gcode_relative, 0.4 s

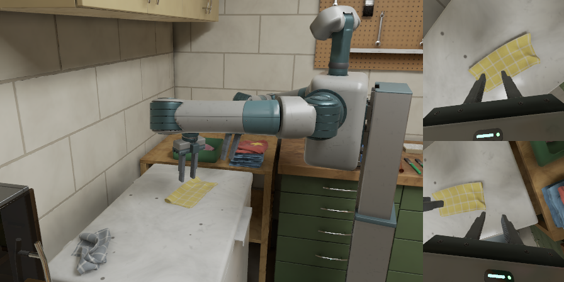R 495 -140 119, 20 14 -97, -34 -92 -20, 46. L 586 77 91, 10 -3 -99, -43 -90 -2, 46. Base. Camera -35 1243 665, 38 -87 -30, -91 -40 1

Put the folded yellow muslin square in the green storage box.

T1 G91 G1 X-1.5 Y-5.7 Z6.1 A-5.4 B-0.2 C12.7 S46.1
T2 G91 G1 X22.6 Y-20.2 Z-8.1 A0.6 B2.7 C12.9 S45.8
